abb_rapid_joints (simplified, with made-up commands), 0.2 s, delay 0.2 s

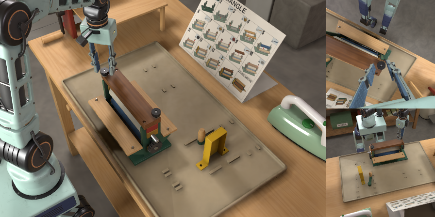R joints -28 6 4 111 0 63 171, 370 208 233, 0 0 -100, -66 75 0, 41. Torso joints 368. Base. Camera -9 -695 1112, 37 55 -75, 83 -56 0
MoveAbsJ [-28.1,5.7,3.5,110.8,-0.2,63.4,170.5], v10, fine, tool0;
g_MoveTo 40.8;
Set_torso [368.3];
Set_base [0.0,0.0,0.0];

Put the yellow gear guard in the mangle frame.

MoveAbsJ [-22.0,4.1,-0.3,107.8,0.2,68.0,152.0], v300, fine, tool0;
g_MoveTo 80.0;
Set_base [-0.1,0.1,0.0];
